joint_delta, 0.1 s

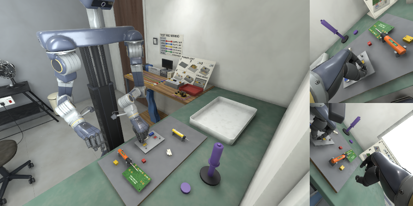R joints -25 -29 42 126 42 -49 -39, 390 -261 126, 37 -6 -93, 87 36 33, 17, tips 15 25 124, 14 70 126, 7 43 74, -10 40 66, -21 39 59. L joints -30 10 -21 93 -28 -78 53, 415 -43 41, 5 0 -100, -100 -2 -5, 4, tips 16 -33 125, 16 -59 126, 7 -44 67, -10 -42 59, -21 -41 54. Torso joints 654. Base. Camera 897 -364 631, -63 58 -52, 68 73 -2

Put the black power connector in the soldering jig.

R500500500500499500500501t500500500i500500500m500500500r500500500l500500500 L501499500500500501500496t500498499i500502499m500500500r500500500l501500500
